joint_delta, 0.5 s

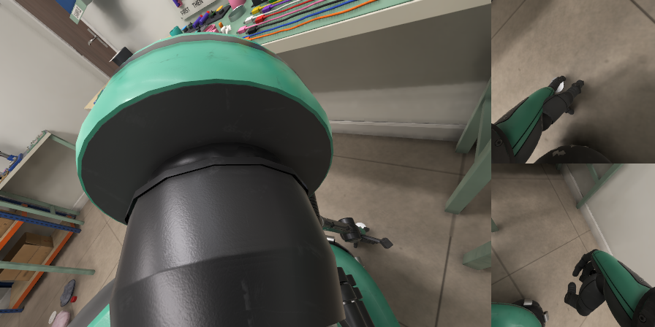R joints -5 18 -14 142 -11 -93 40, 348 -201 451, -33 1 -94, 88 -35 -31, 5, tips 18 32 106, 18 61 108, 7 44 74, -10 40 66, -21 39 60. L joints 25 7 -12 26 5 -18 59, 232 236 39, -36 -42 -83, -53 -65 55, 7, tips 69 -88 86, 33 -146 93, 3 -73 137, -22 -150 91, -50 -124 82. Torso joints 5. Base. Head 80 49. Camera 224 77 980, -28 65 -71, 84 -18 -50

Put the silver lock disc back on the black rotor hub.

R500500500500500500500501t500500500i500500500m500500500r500500499l500501499 L502501498498514499489500t500500500i498502502m500500500r502501502l500500500 B500500500 E499500
